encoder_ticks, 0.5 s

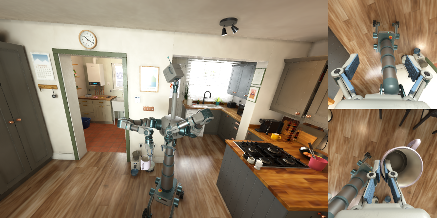R joints 106 36 -91 121 -92 74 -133, 436 -44 256, 29 25 -92, 64 -77 -1, 8. L joints 147 20 -126 128 132 -57 77, 309 65 262, 0 0 -100, 0 -100 0, 96. Torso joints 456. Base. Camera 1140 301 941, -90 -32 -30, -36 93 6
3248,2460,1012,3423,1004,2895,537,8,3722,2278,616,3505,3555,1405,2924,96,456,0,0,2048

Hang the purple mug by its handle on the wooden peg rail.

3250,2459,1012,3425,1003,2897,540,0,3723,2278,616,3507,3555,1406,2925,96,456,73,-103,1944
